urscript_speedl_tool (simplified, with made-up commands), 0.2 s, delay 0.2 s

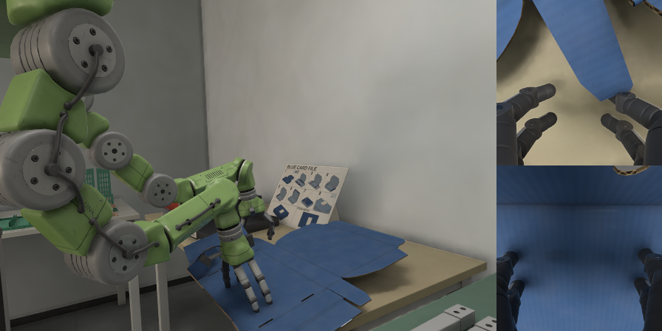R -20 374 802, 20 97 12, -49 0 87, 126, tips 19 -75 147, 18 74 147, -18 74 146, -18 -75 146. L 28 343 1158, 22 97 9, -98 22 0, 53, tips 18 35 146, 18 -34 146, -18 -34 147, -18 34 146. Base. Camera 388, 0 7 100, 100 4 0

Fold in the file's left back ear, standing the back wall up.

right: speedl(in_tool([-0.002, -0.004, 0.000, 0.03, 0.36, 0.02]), a=5)
right: rq_move(0)
right: set_thumb([0.001, 0.005, -0.002])
right: set_index([0.000, 0.000, 0.000])
right: set_middle([0.000, 0.000, 0.000])
right: set_ring([0.000, 0.000, 0.000])
left: speedl(in_tool([0.086, -0.064, -0.084, -0.05, 0.31, 1.22]), a=5)
left: rq_move(150)
left: set_thumb([0.000, 0.000, 0.000])
left: set_index([0.000, 0.000, 0.000])
left: set_middle([0.000, 0.000, 0.000])
left: set_ring([0.000, 0.000, 0.000])
set_base([0.000, 0.000, 0.00])
